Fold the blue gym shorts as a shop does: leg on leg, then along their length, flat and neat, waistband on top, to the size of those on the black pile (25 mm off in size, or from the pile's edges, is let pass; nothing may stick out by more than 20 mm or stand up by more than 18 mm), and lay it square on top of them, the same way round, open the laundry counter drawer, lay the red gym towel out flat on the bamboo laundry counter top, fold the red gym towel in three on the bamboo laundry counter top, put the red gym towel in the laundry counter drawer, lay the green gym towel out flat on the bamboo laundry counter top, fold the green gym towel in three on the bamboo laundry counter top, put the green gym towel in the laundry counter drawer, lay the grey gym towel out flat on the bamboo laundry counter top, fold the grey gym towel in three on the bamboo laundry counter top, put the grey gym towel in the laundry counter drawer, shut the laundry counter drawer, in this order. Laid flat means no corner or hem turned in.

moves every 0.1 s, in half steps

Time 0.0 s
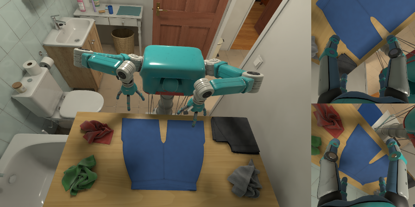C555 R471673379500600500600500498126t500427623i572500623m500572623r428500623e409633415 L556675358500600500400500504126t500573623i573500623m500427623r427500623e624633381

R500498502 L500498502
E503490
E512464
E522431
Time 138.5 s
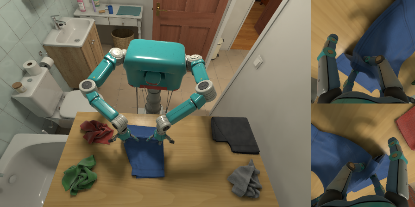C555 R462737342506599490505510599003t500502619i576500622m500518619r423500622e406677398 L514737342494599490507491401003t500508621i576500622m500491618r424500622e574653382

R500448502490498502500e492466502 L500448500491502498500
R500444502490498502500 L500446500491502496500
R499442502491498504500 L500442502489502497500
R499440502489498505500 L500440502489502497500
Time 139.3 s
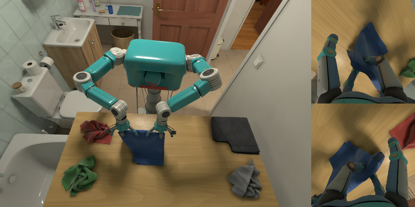C555 R462712342503596473503527596002t500502619i576500622m500518619r423500622e402663401 L514713341497596473503473404003t500508621i576500622m500492617r424500622e576636388

R500436500484502502500 L502438500483500498500
R500440500484502504500 L502440500485502497500
R500442500484500504500 L501440498485502497500e501464522
R500444498484500502500e496468509 L501444498485500497500e499464523
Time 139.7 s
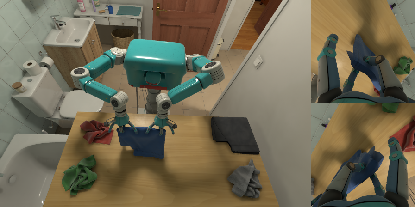C555 R462700341501592461503539592002t500502619i576500622m500518619r423500622e401657402 L514700340498592461502461408003t500508621i576500622m500492617r424500622e577628392

R498448499486500501500 L502448500485500497500
R500450498486500501500m500465472 L502450500487502499500
R500456498488500503500 L501456498489502498500
R498462499490500502500 L501462498489500498500
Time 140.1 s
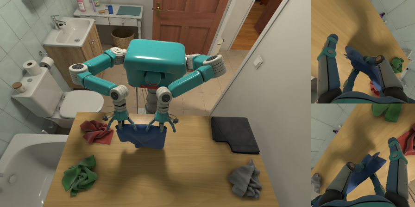C555 R462689340499588452502548588002t500502619i576500622m500517619r423500622e401651404 L514690339498588452501452412003t500508621i576500622m500492617r424500622e577623396

R498478500 L502476500
R499490502
hold
hold
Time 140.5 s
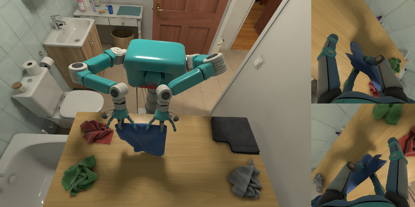C555 R462687340499587450502550587002t500502619i576500622m500517619r423500622e401650404 L514687338499587450501450413003t500508621i576500622m500492617r424500622e578621397

hold
E500498
E503482
E507457
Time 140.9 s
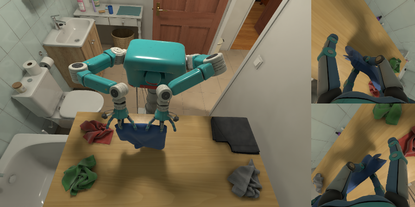C555 R462687340499587450502550587002t500502619i576500622m500517619r423500622e401650404 L514687339499587450501450413003t500508621i576500622m500492617r424500622e578621397

E511437
E511435
E508455
hold
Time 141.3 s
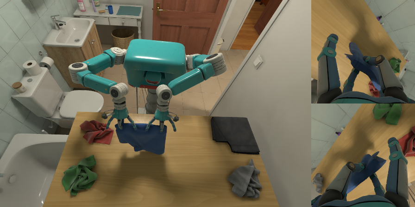C555 R462687340499587450502550587002t500502619i576500622m500517619r423500622e401650404 L514687339499587450501450413003t500508621i576500622m500492617r424500622e578621397

hold
hold
hold
hold
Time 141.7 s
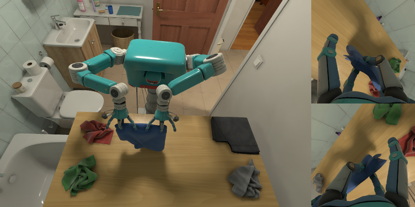C555 R462687340499587450502550587002t500502619i576500622m500517619r423500622e401650404 L514687339499587450501450413003t500508621i576500622m500492617r424500622e578621397

hold
hold
hold
hold
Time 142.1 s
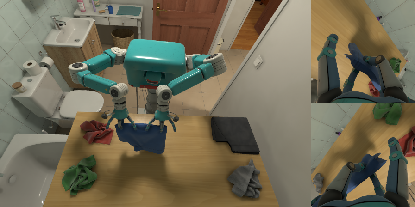C555 R462687340499587450502550587002t500502619i576500622m500517619r423500622e401650404 L514687339499587450501450413003t500508621i576500622m500492617r424500622e578621397

hold
hold
hold
hold
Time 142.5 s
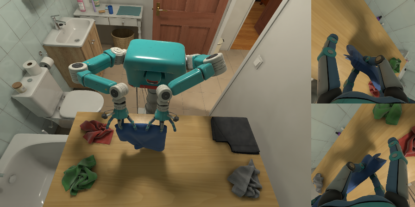C555 R462687340499587450502550587002t500502619i576500622m500517619r423500622e401650404 L514687339499587450501450413003t500508621i576500622m500492617r424500622e578621397

hold
hold
hold
hold
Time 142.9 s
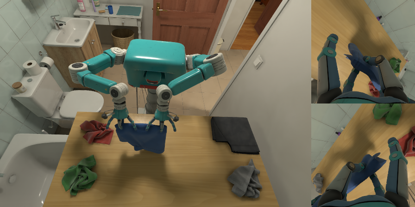C555 R462687340499587450502550587002t500502619i576500622m500517619r423500622e401650404 L514687339499587450501450413003t500508621i576500622m500492617r424500622e578621397

hold
hold
hold
hold
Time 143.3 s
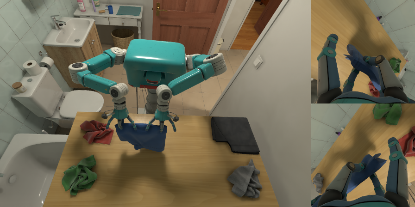C555 R462687340499587450502550587002t500502619i576500622m500517619r423500622e401650404 L514687339499587450501450413003t500508621i576500622m500492617r424500622e578621397

hold
hold
hold
hold
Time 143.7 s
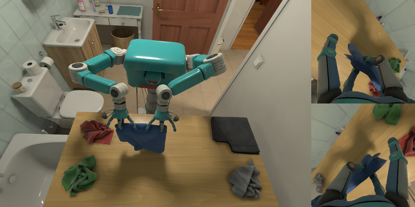C555 R462687340499587450502550587002t500502619i576500622m500517619r423500622e401650404 L514687339499587450501450413003t500508621i576500622m500492617r424500622e578621397

hold
hold
hold
hold
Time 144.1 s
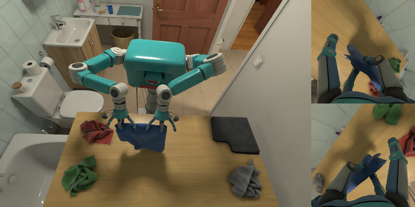C555 R462687340499587450502550587002t500502619i576500622m500517619r423500622e401650404 L514687339499587450501450413003t500508621i576500622m500492617r424500622e578621397

hold
hold
hold
hold
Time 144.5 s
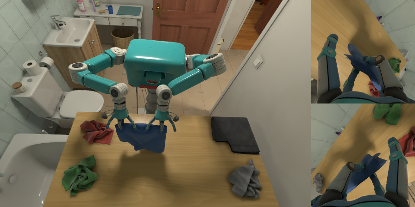C555 R462687340499587450502550587002t500502619i576500622m500517619r423500622e401650404 L514687339499587450501450413003t500508621i576500622m500492617r424500622e578621397

hold
hold
E512501
E538504
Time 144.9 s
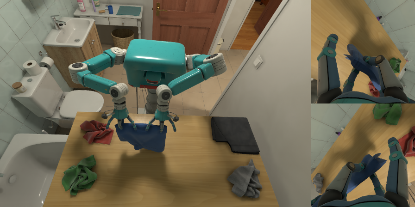C555 R462687340499587450502550587002t500502619i576500622m500517619r423500622e401650404 L514687339499587450501450413003t500508621i576500622m500492617r424500622e578621397

E568507
E587510
E586509
E562507
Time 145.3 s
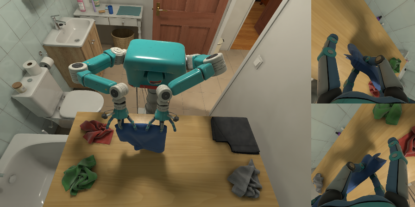C555 R462687340499587450502550587002t500502619i576500622m500517619r423500622e401650404 L514687339499587450501450413003t500508621i576500622m500492617r424500622e578621397

hold
hold
hold
hold
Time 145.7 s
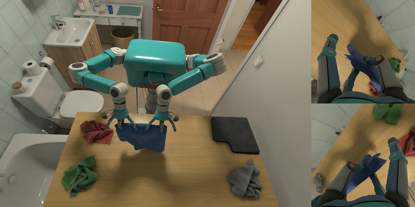C555 R462687340499587450502550587002t500502619i576500622m500517619r423500622e401650404 L514687339499587450501450413003t500508621i576500622m500492617r424500622e578621397

hold
hold
hold
hold
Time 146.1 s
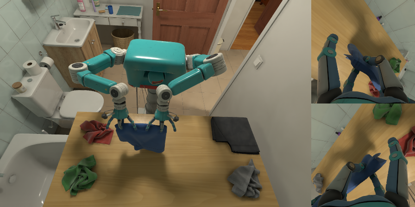C555 R462687340499587450502550587002t500502619i576500622m500517619r423500622e401650404 L514687339499587450501450413003t500508621i576500622m500492617r424500622e578621397

B495500500
B484500500
B470500500
B458500501
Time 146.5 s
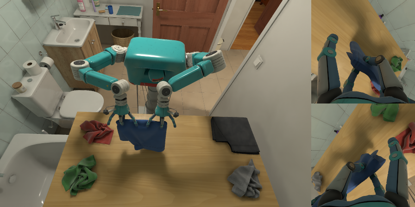C555 R463687349499587450502550587002t500502619i576500622m500517619r423500622e401650412 L515687348499587450501450413003t500508621i576500622m500492617r424500622e578621404

B449500501
B443500501
B441500501
L501498502 B444500501
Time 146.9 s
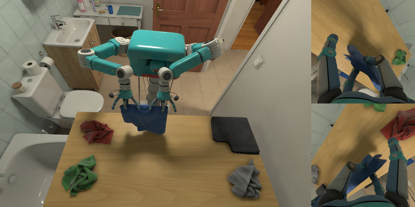C555 R465686374499587450502550587002t500502619i576500622m500517619r423500622e404650435 L517687373499587450501450413003t500508621i576500622m500492617r424500622e580621428

B450500501
B460500502
B473500502
B487500502
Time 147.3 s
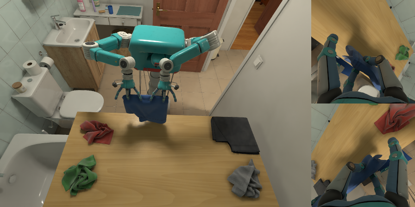C555 R467686389499587450502550586002t500502619i576500622m500517619r423500622e405650453 L518686388499586450501450414003t500508621i576500622m500493617r424500622e582621445

B497500508
B500500520
B500500533
R502496507 L506496508 B500501544
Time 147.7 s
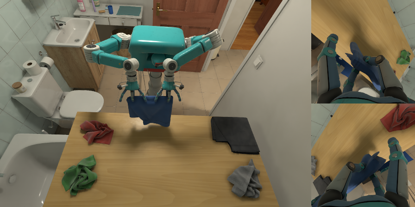C555 R476687386503587450496550587002t500502619i576500622m500517619r423500622e409650447 L528687389503587450507450414003t500508621i576500622m500493617r424500622e586621451

B501503554
R501500498 B501505563
B501506570
L504498502 B501509571
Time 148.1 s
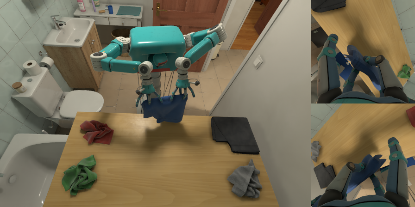C555 R502686381513587452478550584002t500502619i576500622m500517619r423500622e423650429 L552687394512587452525450417003t500508621i576500622m500493617r424500622e596621465

R499498502 B501512567
B500515562
B500517557
B501519552
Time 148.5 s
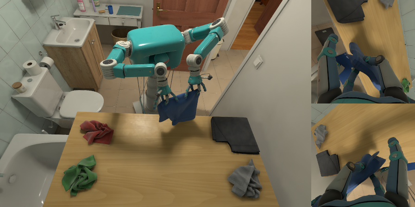C555 R526686382522587455464550579002t500502619i576500622m500517619r423500622e441650414 L573687404521587455539450423003t500508621i576500622m500493617r424500622e604621482

B503521541
B503523527
R497502497500500500500 B504525509
R492498500 L494498503 B510525502
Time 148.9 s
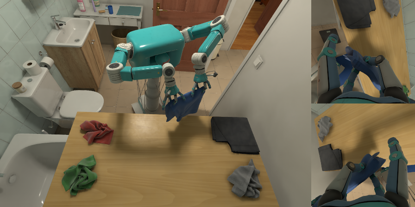C555 R537687382525587457457550575002t500502619i576500622m500518619r423500622e450650407 L582687408525587457545450426003t500508621i576500622m500492617r424500622e606621491

B521526496
L506500497500500500500 B534526482
R500506489 B545525478
B554524478
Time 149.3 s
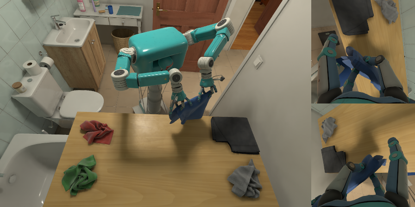C555 R547687369526587457456550574002t500502619i575500622m500518619r423500622e459650394 L591687396526587457547450427002t500508621i576500622m500493617r424500622e613621482

R497498500 B561523478
B564521477
L500498500 B563520477
B559520477
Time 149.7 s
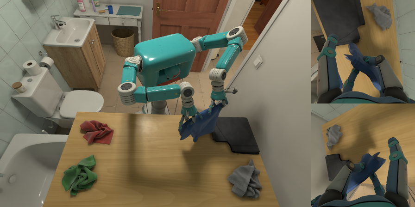C555 R559687346526587457456550574002t500502619i575500622m500518619r423500622e471650371 L603687373526587457547450427002t500508621i576500622m500493617r424500622e624621459

B553519476
B542518476
B530518476
B517518476
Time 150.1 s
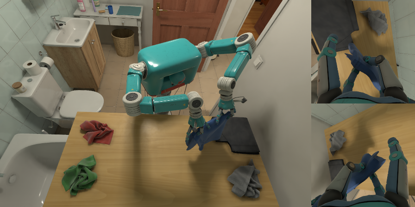C555 R565687333526587458456550575002t500502619i575500622m500518619r423500622e478650356 L610687360525587457547450427002t500508621i576500622m500493617r424500622e632621445

hold
hold
hold
hold
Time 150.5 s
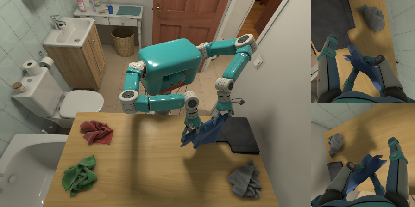C555 R560686332524587456459550576002t500502619i575500622m500518619r423500622e474650358 L605687357524587456544450425002t500508621i576500622m500493617r424500622e631621440

hold
hold
hold
hold
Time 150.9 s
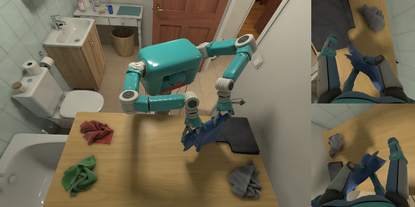C555 R560687332524587456459550576002t500502619i575500622m500518619r423500622e474650358 L605687357524587456544450425003t500508621i576500622m500493617r424500622e632621439

hold
R499496501 L499496501 B500500500
hold
hold
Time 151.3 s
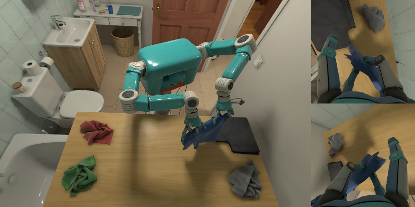C555 R559686333524587456459550576002t500502619i575500622m500518619r423500622e474650358 L605687358524586456544450425002t500508621i576500622m500493617r424500622e631621440

R499498501
L501500499
hold
R499496504
